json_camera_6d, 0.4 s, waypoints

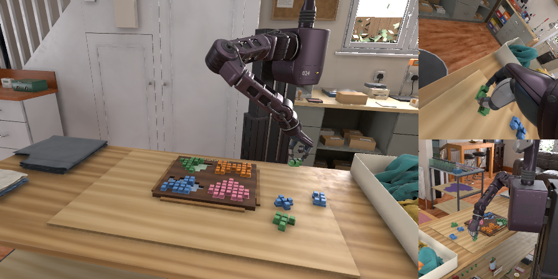R 320 68 887, -9 93 36, 99 5 12, 16, tips 13 19 104, 13 58 105, 6 38 53, -8 35 47, -18 35 43. Base. Camera 444, 3 -93 -36
{"arm": {"position": [0.320, 0.068, 0.887], "rotation": [-0.089, -0.368, 0.925, 0.992, 0.048, 0.115], "gripper": 0.016, "thumb": [0.013, 0.019, 0.104], "index": [0.013, 0.058, 0.105], "middle": [0.006, 0.038, 0.053], "ring": [-0.008, 0.035, 0.047], "little": [-0.018, 0.035, 0.043]}, "base": [0.000, 0.000, 0.000]}

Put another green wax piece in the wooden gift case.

{"arm": {"position": [0.215, 0.046, 0.875], "rotation": [0.442, -0.320, 0.838, 0.877, 0.350, -0.329], "gripper": 0.001, "thumb": [0.014, 0.032, 0.101], "index": [0.014, 0.046, 0.102], "middle": [0.006, 0.038, 0.053], "ring": [-0.009, 0.035, 0.047], "little": [-0.018, 0.035, 0.043]}, "base": [0.000, 0.000, 0.000]}
